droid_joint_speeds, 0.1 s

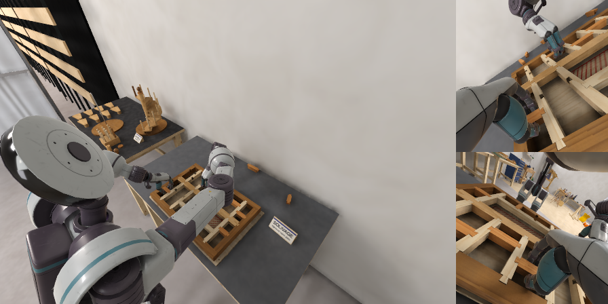R joints 98 -9 -96 43 112 -100 -127, 676 196 832, -2 0 -100, -100 1 2, 20, tips 21 37 153, 34 78 154, 9 78 154. L joints 75 92 -91 136 18 -46 78, 457 391 833, 1 0 -100, -100 -2 -1, 20, tips 22 -37 153, 34 -77 155, 9 -78 154. Torso joints 480. Base. Camera 135 -567 1848, 53 57 -63, 69 -72 -6

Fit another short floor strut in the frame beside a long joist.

[0.00, 0.00, 0.00, 0.00, 0.00, 0.00, 0.00, 0.82, 0.000, 0.000, 0.000, 0.000, 0.000, 0.000, 0.000, 0.000, 0.000, 0.00, 0.00, 0.00, 0.00, 0.00, 0.00, 0.00, 0.82, 0.000, 0.000, 0.000, 0.000, 0.000, 0.000, 0.000, 0.000, 0.000, 0.000, 0.000, 0.000, 0.00]
